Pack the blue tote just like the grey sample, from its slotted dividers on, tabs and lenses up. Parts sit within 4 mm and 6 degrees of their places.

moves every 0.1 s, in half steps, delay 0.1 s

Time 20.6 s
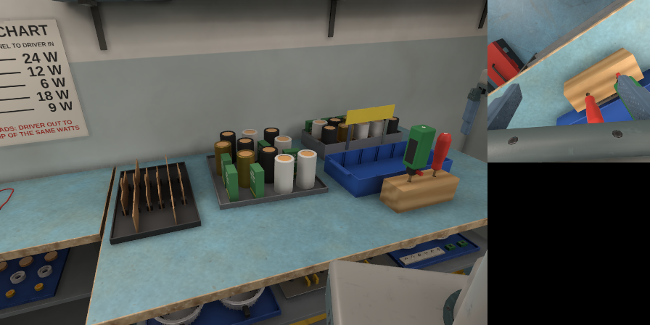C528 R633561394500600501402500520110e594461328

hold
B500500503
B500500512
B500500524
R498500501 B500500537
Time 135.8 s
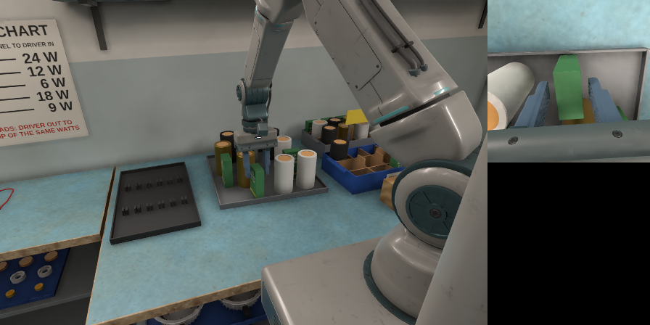C528 R506602430503599490404500473044e523483377

R500500500500500500465
hold
R500496500
R500474500
R500448500
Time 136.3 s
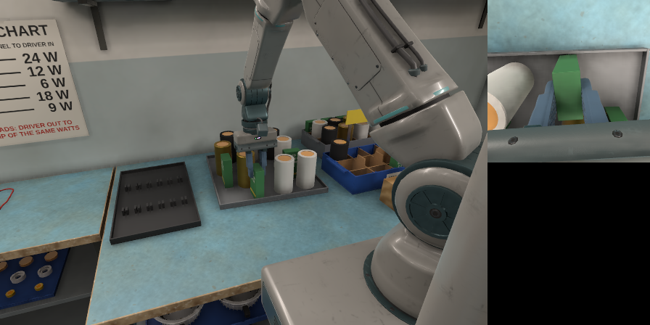C528 R506602430503599490404500472025e523483377

R500418500
R503398501
R518394505500504500500
R536402507500508500500
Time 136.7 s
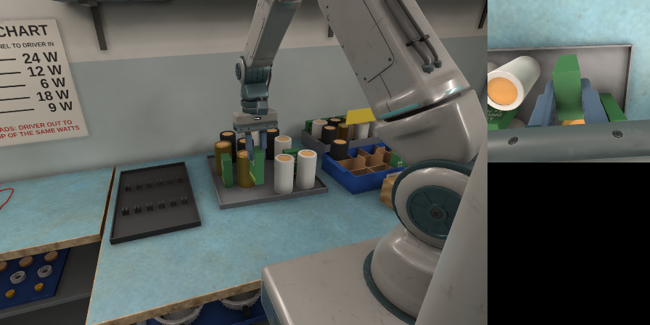C528 R506586430503600490404500472025e528476370

R565424513500516500500
R589448516497524499500e535480485
R605472519497530499500e532488494
R607486520500534500500e532492502
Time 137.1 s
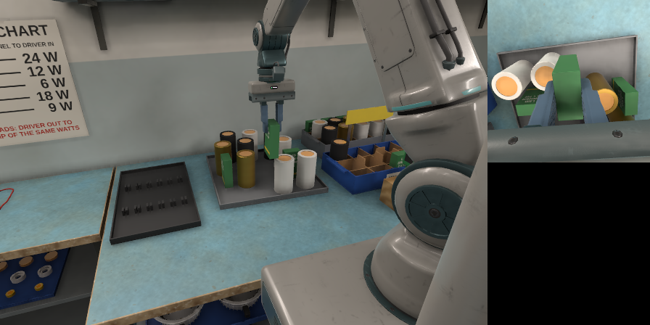C528 R519569432501600490401500484025e537469364

R609492520500538500500
R609492520500540500500
R609494520499542498500
R609494520499544498500
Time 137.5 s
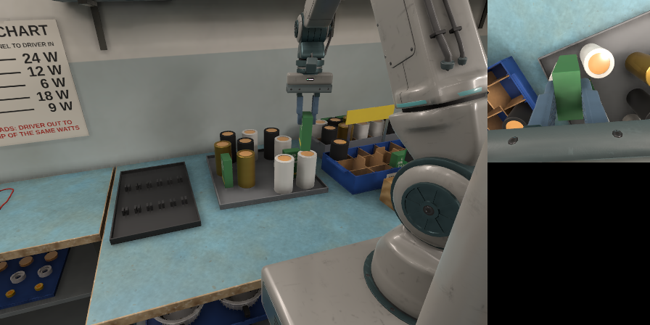C528 R543567436498599490401499512025e544468365

R609494520500546500500
R609494520502546499500
R609494520501544497500
R609496520499544498500
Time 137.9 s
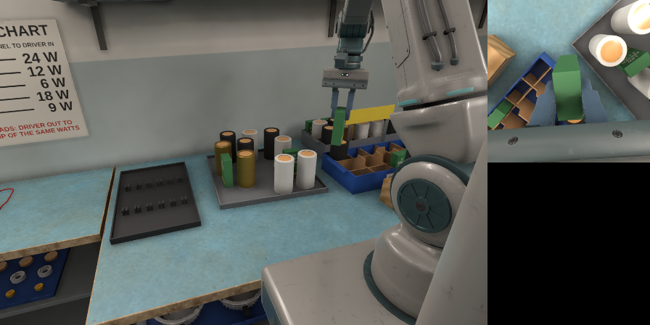C528 R566565441495599491411500545025e550469370

R610494522500546500500
R610494522500544500500e528524541
R609494520500542500500e529528545
R607496520500542500500
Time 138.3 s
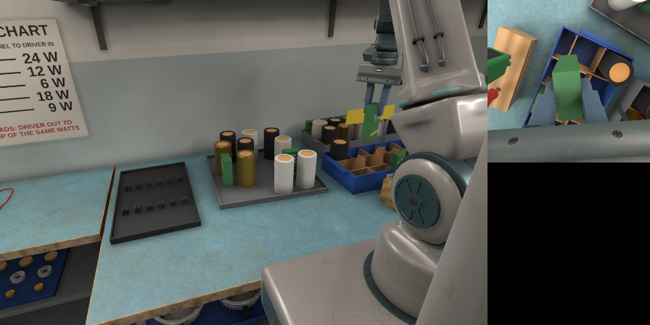C528 R590564445492599492430500572025e556473378

R610498522502540499500
R609500520501536497500
R607512518499532498500
R600532518500528500500
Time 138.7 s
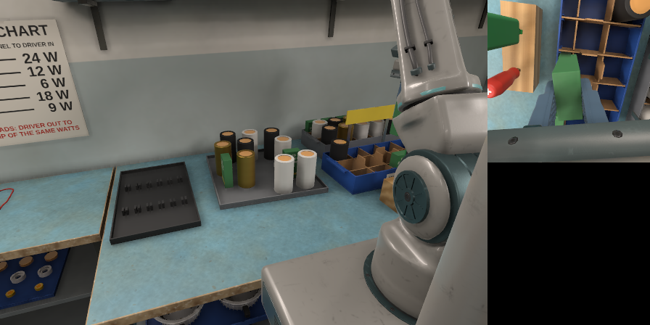C528 R614564449491599495455500589025e566480388

R578560513502520499500
R549580508502512499500
R520572504
R507552502
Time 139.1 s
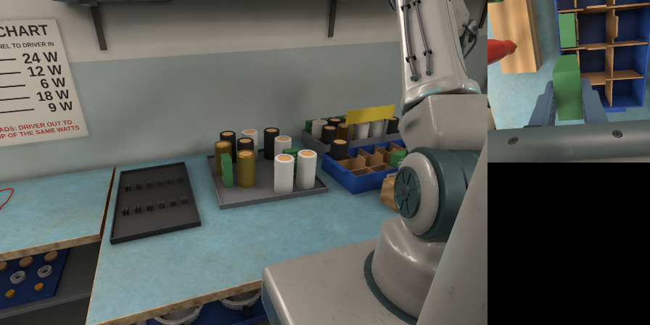C528 R631575452490599497470500595025e577491397

R499526498
hold
hold
hold
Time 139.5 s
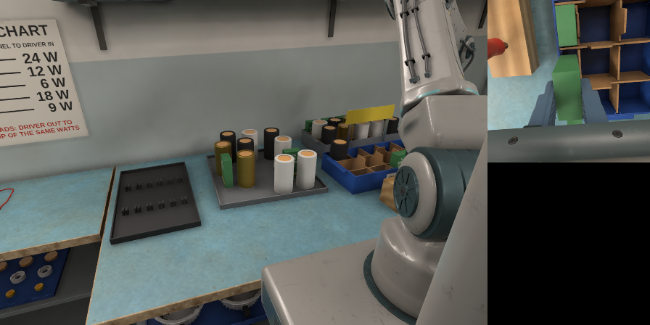C528 R632582453490599497470500595025e578493399

R501512502
R503526501
R503540501501500502500
R501548502e503524516
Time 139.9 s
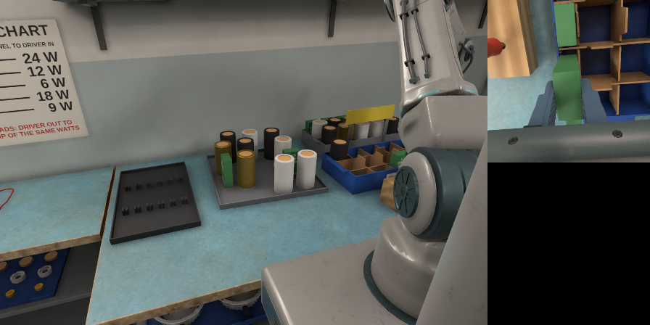C528 R632585453490599497470500595025e578494400

R500556500
R498558501
R500546500
R500534500
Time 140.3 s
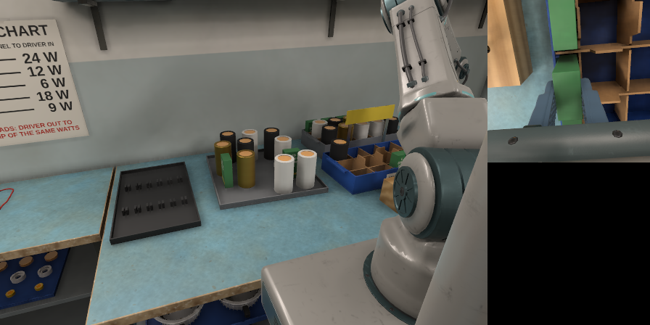C528 R632597453489599497470499595025e579500404

R500524500
R497516499
R500508500
R500502500
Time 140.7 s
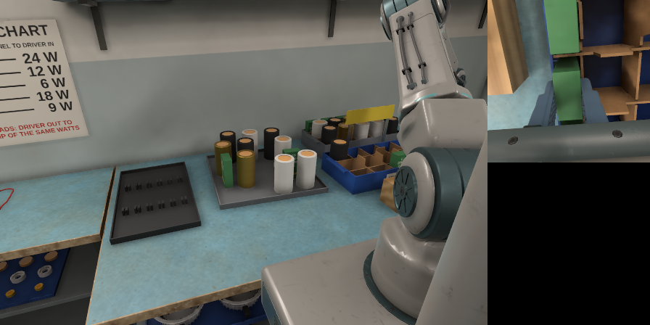C528 R632603453489599497470499595025e580503405

hold
hold
R500502500500500500510
R500502500500500500507
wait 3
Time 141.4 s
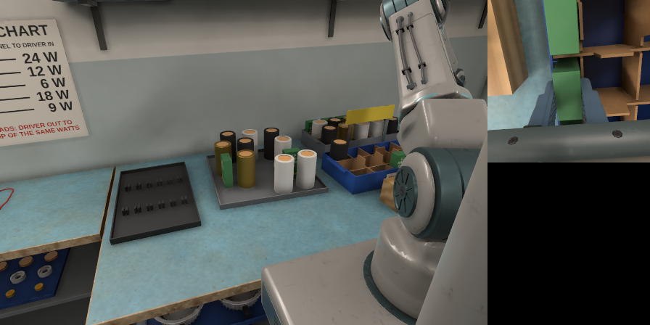C528 R632603453489599497470499595025e580503405

hold
hold
hold
R500486500
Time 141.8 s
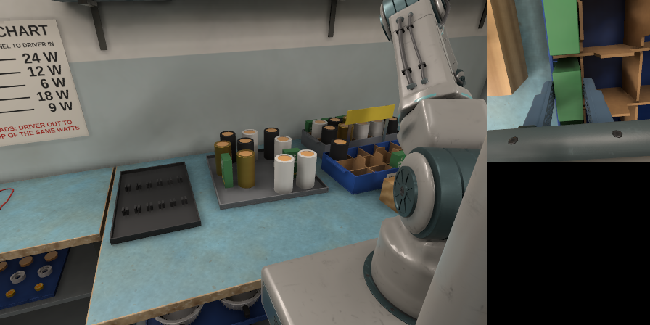C528 R632603453489599497470499595032e580503405

R500466500
R500440500
R498418501
R490414503500498500538
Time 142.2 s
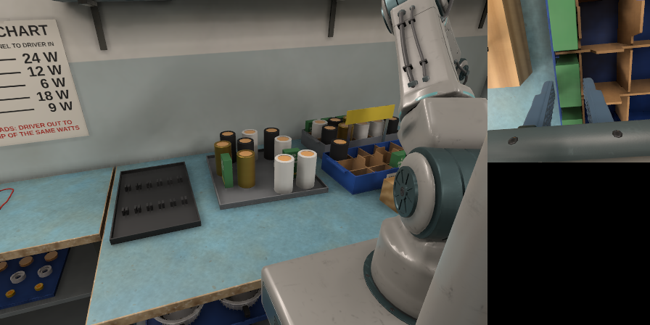C528 R632594453489599497470499595032e579499403

R473426502500492500500
R446450502499484498500
R419472503499474498500
R402490502501464497500e439470480
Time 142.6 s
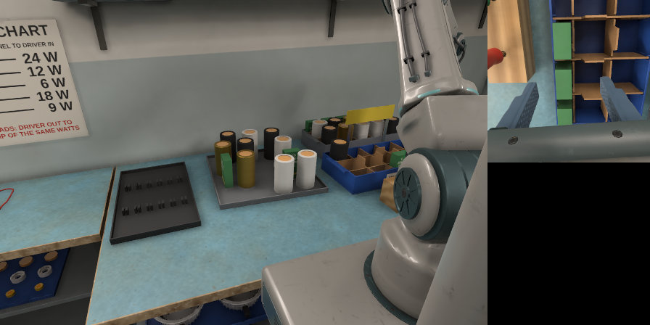C528 R624580454491600497462499592070e574491398

R398502503501458497500
R398510503501456497500
R398512503501454497500
R398512503501452497500
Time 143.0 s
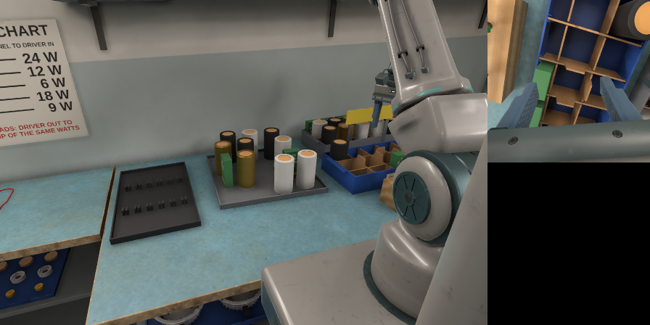C528 R602581454494600495435499576070e562485393

R398512503501450497500
R399512505504448499500
R399512505504448499500
R398512503504450499500
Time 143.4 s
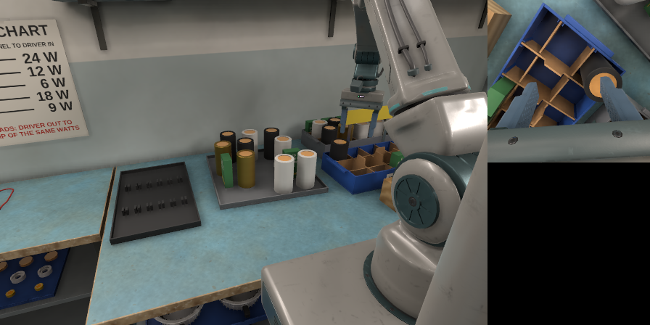C528 R579583455497600496411500546070e553482388

R398514503502452499500
R399514505502454499500
R399514505504454499500
R399512505504458501500e462504493
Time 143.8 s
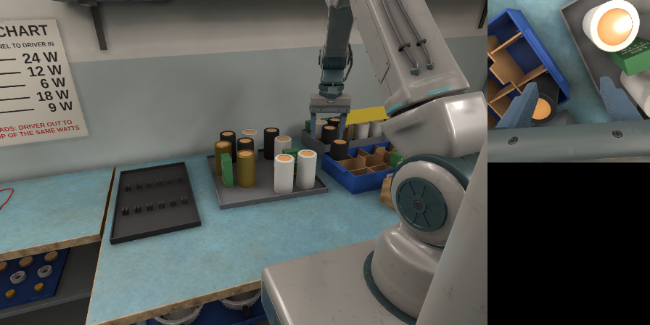C528 R554587456500600498400500506070e543481385

R400512503503464501500
R415512502503472501500
R440508502503482501500
R465502503500490500500
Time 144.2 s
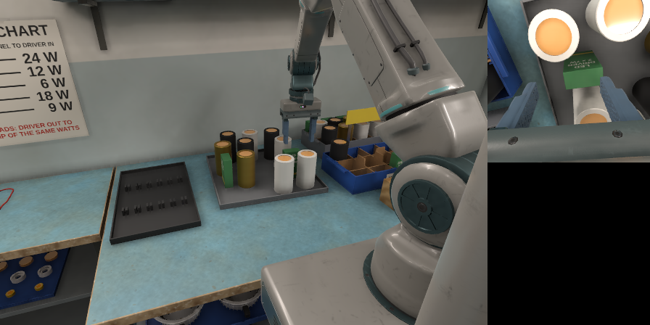C528 R537589457500600500401500486070e538482384

hold
hold
R502500499
hold
